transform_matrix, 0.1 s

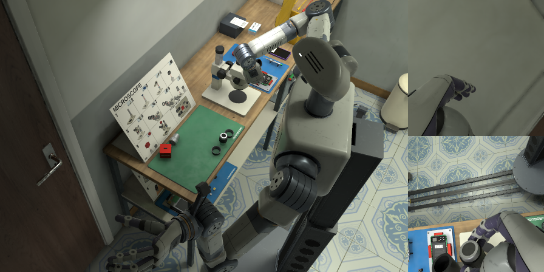R 270 -524 1061, 12 -82 -56, -58 40 -71, 33, tips 17 21 124, 24 68 126, 7 70 126, -10 43 56, -22 41 51. L 415 523 1480, 95 27 17, 32 -88 -35, 96, tips 15 12 123, 21 -106 124, 4 -106 125, -13 -107 122, -28 -104 102. Base. Camera 187 784 2241, 14 -59 -79, -96 -27 4
right matrix: -0.807 -0.579 0.120 0.270 -0.408 0.398 -0.822 -0.524 0.428 -0.712 -0.557 1.061; gripper: 0.033; thumb: 0.017 0.021 0.124; index: 0.024 0.068 0.126; middle: 0.007 0.070 0.126; ring: -0.010 0.043 0.056; little: -0.022 0.041 0.051
left matrix: -0.061 0.315 0.947 0.415 -0.382 -0.884 0.270 0.523 0.922 -0.345 0.174 1.480; gripper: 0.096; thumb: 0.015 0.012 0.123; index: 0.021 -0.106 0.124; middle: 0.004 -0.106 0.125; ring: -0.013 -0.107 0.122; little: -0.028 -0.104 0.102
base: 0.000 0.000 0.000

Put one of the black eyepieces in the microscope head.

right matrix: -0.811 -0.576 0.102 0.269 -0.396 0.412 -0.821 -0.508 0.431 -0.706 -0.562 1.071; gripper: 0.044; thumb: 0.016 0.012 0.124; index: 0.024 0.079 0.126; middle: 0.007 0.080 0.126; ring: -0.010 0.042 0.057; little: -0.021 0.042 0.052
left matrix: -0.061 0.315 0.947 0.416 -0.382 -0.884 0.270 0.523 0.922 -0.345 0.174 1.480
